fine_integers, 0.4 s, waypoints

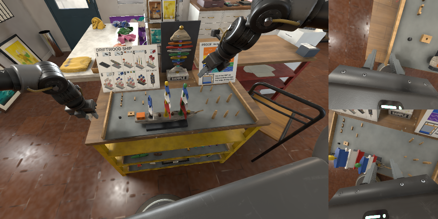R 562 -321 1119, 42 17 -89, 36 -93 0, 38. L 605 238 925, 20 -2 -98, -13 -99 0, 38. Base. Camera 125 -20 1456, 62 -16 -76, -26 -97 0
56191,-32088,111895,-29202,-5506,-6986,3784,60546,23831,92544,31098,-1972,3109,3790,0,0,0

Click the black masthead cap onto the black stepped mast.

56703,-44002,109027,-29106,-5287,-7521,3784,64419,14478,87771,28776,-8202,5542,3789,-16,1,0
